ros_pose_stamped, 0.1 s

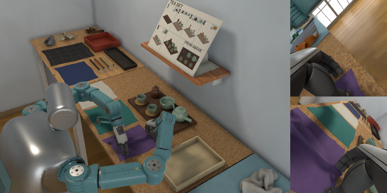R 647 -115 39, 0 1 -100, 14 99 1, 50, tips 15 16 125, 21 81 125, 4 81 126. L 458 -98 39, -1 -1 -100, 14 99 -2, 40, tips 15 -19 125, 21 -73 126, 4 -75 126. Base. Camera -63 -944 1098, 50 63 -59, 79 -62 1
right_pose: {position: {x: 0.6472, y: -0.1153, z: 0.0395}, orientation: {x: 0.068, y: 0.998, z: 0.004, w: 0.000}}
right_gripper: {position: 0.0501}
right_thumb: {thumb_x: 0.0152, thumb_y: 0.0161, thumb_z: 0.1247}
right_index: {index_x: 0.0211, index_y: 0.0814, index_z: 0.1254}
right_middle: {middle_x: 0.0042, middle_y: 0.0811, middle_z: 0.1256}
left_pose: {position: {x: 0.4584, y: -0.0979, z: 0.0393}, orientation: {x: -0.071, y: -0.997, z: 0.008, w: 0.002}}
left_gripper: {position: 0.0405}
left_thumb: {thumb_x: 0.0152, thumb_y: -0.0186, thumb_z: 0.1248}
left_index: {index_x: 0.0207, index_y: -0.0734, index_z: 0.1256}
left_middle: {middle_x: 0.0044, middle_y: -0.0747, middle_z: 0.1255}
base: {forward: 0.0000, left: 0.0000, turn_left: 0.000}

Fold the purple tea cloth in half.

right_pose: {position: {x: 0.6468, y: -0.1239, z: 0.0395}, orientation: {x: 0.068, y: 0.998, z: 0.003, w: 0.000}}
right_gripper: {position: 0.0440}
right_thumb: {thumb_x: 0.0152, thumb_y: 0.0192, thumb_z: 0.1247}
right_index: {index_x: 0.0211, index_y: 0.0764, index_z: 0.1254}
right_middle: {middle_x: 0.0042, middle_y: 0.0761, middle_z: 0.1256}
left_pose: {position: {x: 0.4587, y: -0.0977, z: 0.0390}, orientation: {x: -0.071, y: -0.997, z: 0.008, w: 0.002}}
left_gripper: {position: 0.0260}
left_thumb: {thumb_x: 0.0162, thumb_y: -0.0316, thumb_z: 0.1218}
left_index: {index_x: 0.0207, index_y: -0.0654, index_z: 0.1236}
left_middle: {middle_x: 0.0044, middle_y: -0.0697, middle_z: 0.1235}
base: {forward: 0.0001, left: 0.0002, turn_left: 0.000}
